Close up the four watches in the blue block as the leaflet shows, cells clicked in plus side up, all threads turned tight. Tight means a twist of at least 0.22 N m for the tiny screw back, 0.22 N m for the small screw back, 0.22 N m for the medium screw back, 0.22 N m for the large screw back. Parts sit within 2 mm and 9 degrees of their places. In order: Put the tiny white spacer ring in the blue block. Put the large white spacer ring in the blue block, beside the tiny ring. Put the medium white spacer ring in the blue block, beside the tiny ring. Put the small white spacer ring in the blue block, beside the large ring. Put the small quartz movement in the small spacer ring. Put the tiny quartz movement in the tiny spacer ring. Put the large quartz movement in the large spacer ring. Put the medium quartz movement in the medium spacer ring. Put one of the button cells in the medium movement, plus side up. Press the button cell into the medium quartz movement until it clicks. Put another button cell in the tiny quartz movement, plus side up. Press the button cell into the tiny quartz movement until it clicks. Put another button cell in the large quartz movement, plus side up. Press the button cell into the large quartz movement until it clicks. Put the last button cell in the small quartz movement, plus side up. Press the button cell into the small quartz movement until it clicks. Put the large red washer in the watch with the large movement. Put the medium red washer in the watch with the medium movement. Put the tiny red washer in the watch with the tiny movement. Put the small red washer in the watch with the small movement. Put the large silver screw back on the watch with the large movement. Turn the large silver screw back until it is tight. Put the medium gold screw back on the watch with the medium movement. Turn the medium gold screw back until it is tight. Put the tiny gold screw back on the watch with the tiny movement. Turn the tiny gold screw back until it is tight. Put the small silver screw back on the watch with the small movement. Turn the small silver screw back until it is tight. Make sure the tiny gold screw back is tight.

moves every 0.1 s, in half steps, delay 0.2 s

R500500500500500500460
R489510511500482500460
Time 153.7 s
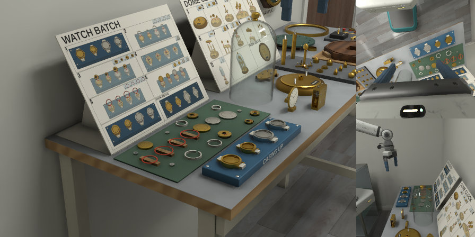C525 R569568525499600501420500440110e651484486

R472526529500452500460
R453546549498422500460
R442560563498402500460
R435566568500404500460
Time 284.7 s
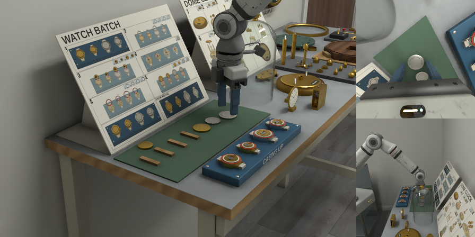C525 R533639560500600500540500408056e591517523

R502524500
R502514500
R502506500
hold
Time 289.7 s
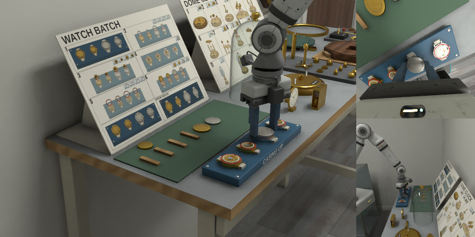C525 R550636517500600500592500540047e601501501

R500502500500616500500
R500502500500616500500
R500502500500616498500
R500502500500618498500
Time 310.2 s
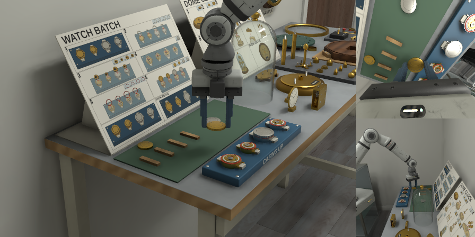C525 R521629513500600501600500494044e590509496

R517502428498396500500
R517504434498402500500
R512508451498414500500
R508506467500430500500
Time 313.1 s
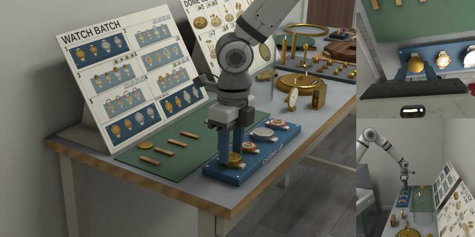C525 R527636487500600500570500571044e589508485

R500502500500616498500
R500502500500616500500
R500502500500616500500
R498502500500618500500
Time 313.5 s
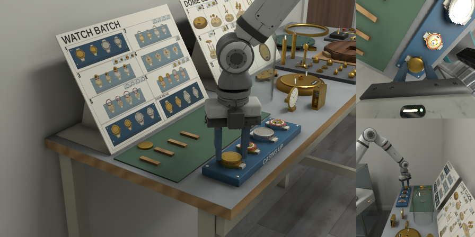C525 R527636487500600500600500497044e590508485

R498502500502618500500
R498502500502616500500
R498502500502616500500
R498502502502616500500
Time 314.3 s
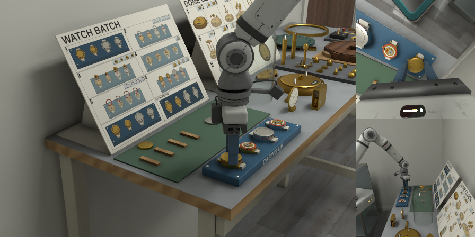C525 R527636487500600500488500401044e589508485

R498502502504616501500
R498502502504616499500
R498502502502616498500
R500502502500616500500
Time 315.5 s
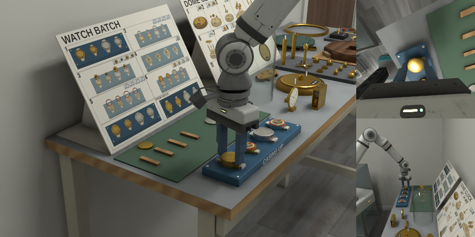C525 R527636486500600500449500586044e589508485

hold
hold
R500502500500500500510
R500502500500498500508
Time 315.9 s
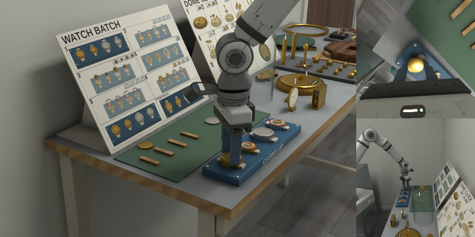C525 R526636487500600500478500598044e589508485

hold
hold
hold
hold
hold
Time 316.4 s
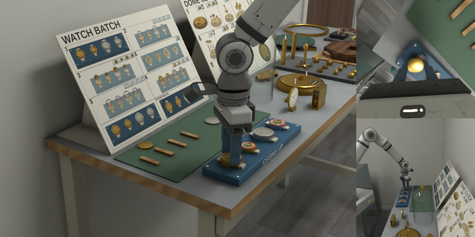C525 R526636487500600500478500598044e589508485

hold
R502498500500498500500
R502498502500486500500
R502498502500466500500
R500500500500432500500
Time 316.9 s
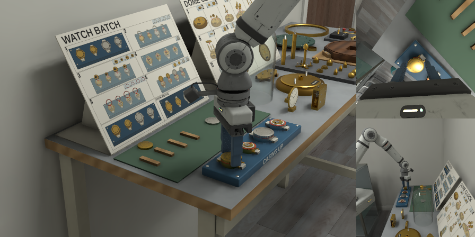C525 R527636487500600500476500597052e589508485

R500500500500402500500
R500500500500386500500
R500500500498384500500
R500500500498384500500
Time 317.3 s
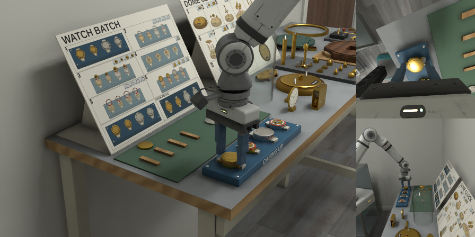C525 R527636487500600500437500578052e589508485

R500500500498384500500
R500498500500384500500
R500498500500384500500
R500500500498384500500
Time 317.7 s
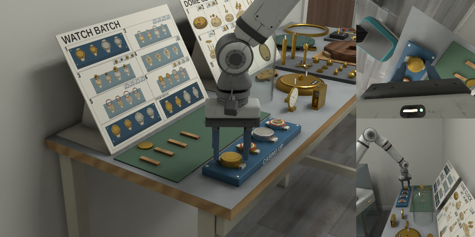C525 R527636487500600500400500495052e589508485

R500500500498384500500
R500500500498384500500
R500500500500384500500
R500500500500384500500
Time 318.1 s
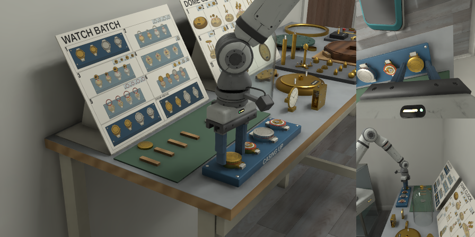C525 R527636487500600500436500423052e589508485

R500500500498384500500
R502500500498384500500
R502500500498384500500
R500500500500384500500
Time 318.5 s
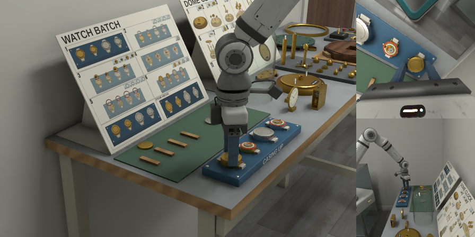C525 R527636487500600500514500401052e589508485

R500498500500392500500
R500500500500430500500
R500500500500472500500
R500500500
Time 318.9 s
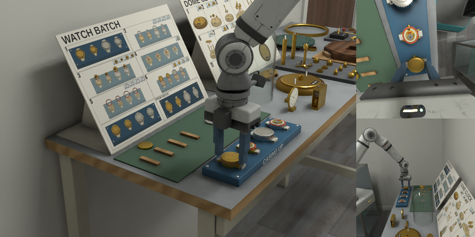C525 R527636487500600500580500440052e589508485

R500498500500500500460
R500498500500500500460
R500500500500500500460
R498500500500500502460
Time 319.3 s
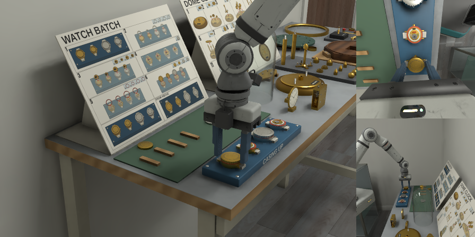C525 R527636487500600500583500444047e589508485

R498500500500508502490
R498500500500544500490
R498500500500584500490
R498500500502604500500
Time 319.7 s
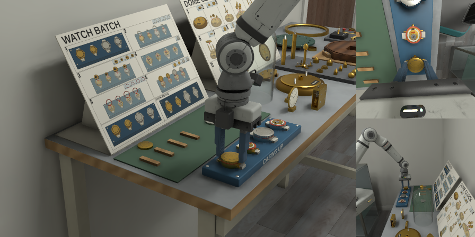C525 R527636487500600500580500440044e589508485

R498500500502608500500
R498500502502610502500
R498500502502610502500
R498500502502610500500
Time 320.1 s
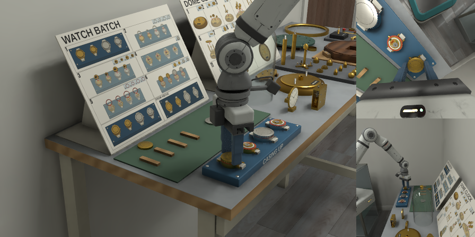C525 R527636487501600500521500402044e589508485

R498500502502610500500
R498500502502610500500
R498500502502610500500
R498500502502610500500
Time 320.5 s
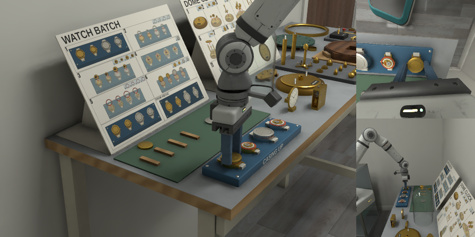C525 R527636487500600499446500416044e589508485

R498500502502610500500
R500500502502610498500
R500500502502610498500
R500500502502610498500
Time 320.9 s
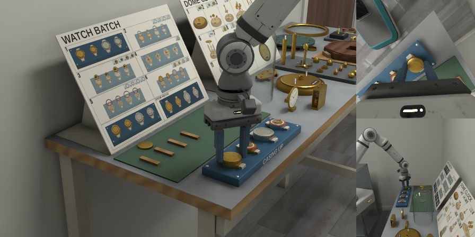C525 R527636487500600499402499479044e589508485

R500500502502608498500
R500500502502608498500
R500500502502608500500
R500500502502610500500
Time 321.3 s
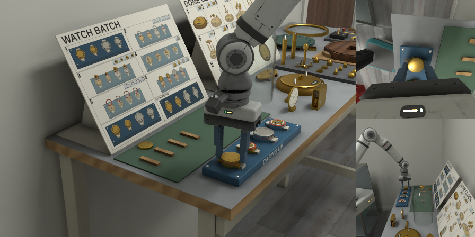C525 R527636487500600500415500553044e589508485

R500500502502602500500
R500500502502566500500
hold
hold
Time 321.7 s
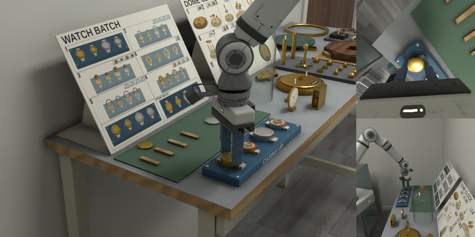C525 R527636487500600500473500596044e589508485

hold
R500500502500500500510
R500500502500500500508
hold
R500500500502498500500
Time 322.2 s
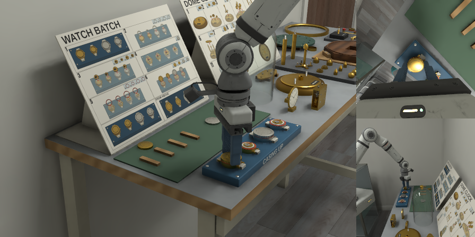C525 R527636487500600499478501598044e589508485

R500498500502474500500
R500498498500434500500
R500500500498402500500
R500500500498392500500
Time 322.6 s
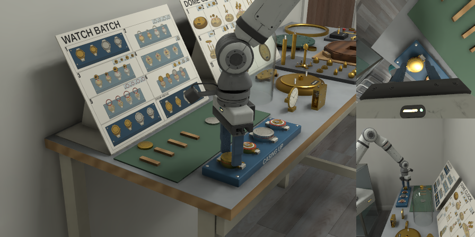C525 R527636487500600500472500596051e589508485

R500500500498390500500
R500500500500390500500
R502500500500390500500
R502500500498390500500
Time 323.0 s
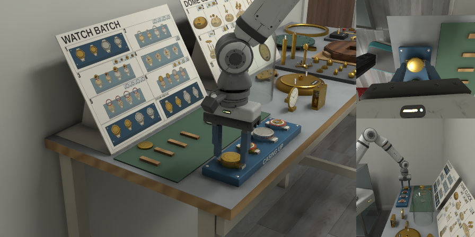C525 R527636487500600500410500544051e589508485

R500498500498390500500
R500500500498390500500
R500500500500390500500
R500500500500390500500
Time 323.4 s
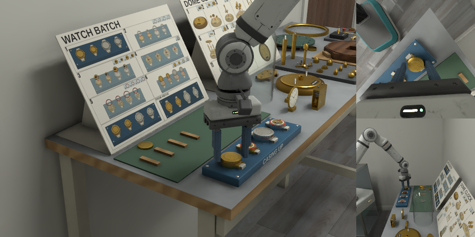C525 R527636487500600500406500467051e589508485

R500500500498390500500
R500500500498390500500
R500500500498390500500
R500498500500390500500
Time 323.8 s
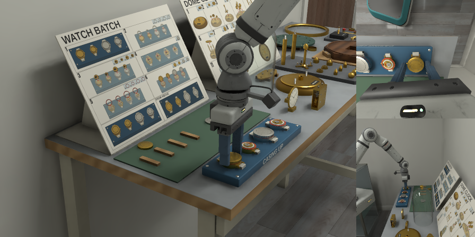C525 R527636487500600500448500414051e589508485

R500498500500390500500
R500500500500390500500
R500500500498414500500
R500500500498456500500
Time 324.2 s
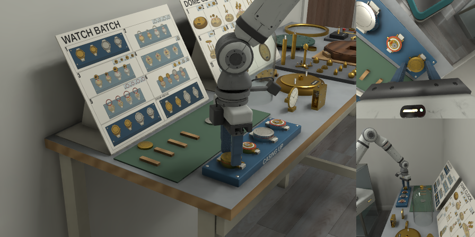C525 R527636487500600500534500406051e589508485

R500500500500488500500
hold
R502500500500500500460
R502500500500500500460
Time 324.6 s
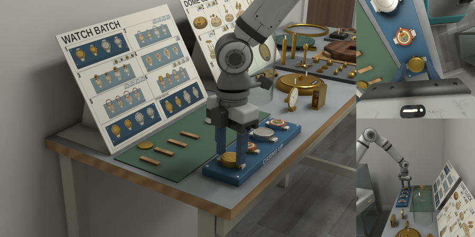C525 R527636487500600500560500420051e589508485

R500498500500500500460
R498498500500500500460
R498498500500500502490
R498498500500500502490
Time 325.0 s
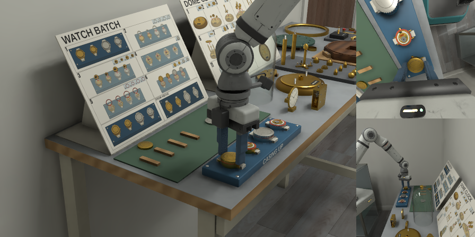C525 R527636487500600500560500420044e589508485

R498498500500524500490
R498498500502564500500
R498498500502596500500
R498498502502608500500
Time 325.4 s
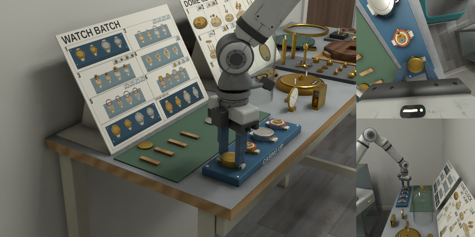C525 R527636487500600500550500414044e589508485

R498498502502608502500
R498498502502608502500
R498498502502610500500
R498498502502610500500
